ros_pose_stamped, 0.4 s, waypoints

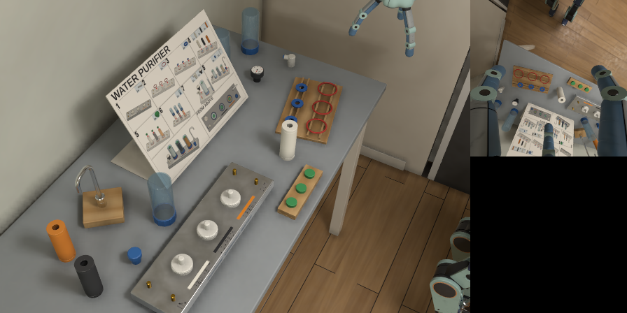R 437 87 370, 0 0 -100, 0 100 0, 142, tips 0 -82 147, 71 41 147, -71 41 147. Base. Camera 120 1218 1189, 37 -55 -75, -84 -55 0
pose: {position: {x: 0.4367, y: 0.0867, z: 0.3700}, orientation: {x: 0.000, y: 1.000, z: 0.000, w: 0.002}}
gripper: {position: 0.1421}
thumb: {thumb_x: 0.0000, thumb_y: -0.0818, thumb_z: 0.1467}
index: {index_x: 0.0707, index_y: 0.0408, index_z: 0.1467}
middle: {middle_x: -0.0707, middle_y: 0.0408, middle_z: 0.1467}
base: {forward: 0.0000, left: 0.0000, turn_left: 0.000}

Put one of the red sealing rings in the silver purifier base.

pose: {position: {x: 0.4566, y: 0.0742, z: 0.3591}, orientation: {x: -0.009, y: 1.000, z: 0.000, w: 0.002}}
gripper: {position: 0.1228}
thumb: {thumb_x: 0.0000, thumb_y: -0.0698, thumb_z: 0.1467}
index: {index_x: 0.0595, index_y: 0.0340, index_z: 0.1469}
middle: {middle_x: -0.0595, middle_y: 0.0340, middle_z: 0.1469}
